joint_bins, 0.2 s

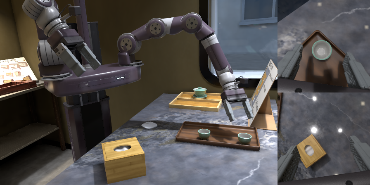R joints 17 0 7 127 54 38 80, 418 -178 417, 43 39 -81, 67 -74 0, 94. L joints 42 66 8 81 81 35 42, 527 435 119, 57 -25 -79, -39 -92 0, 76. Torso joints 780. Base. Camera 1040 -410 503, -81 52 -26, 56 83 -8

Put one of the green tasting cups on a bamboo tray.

128 128 128 128 128 128 128 255 125 140 126 116 127 128 130 207 128 128 128 128
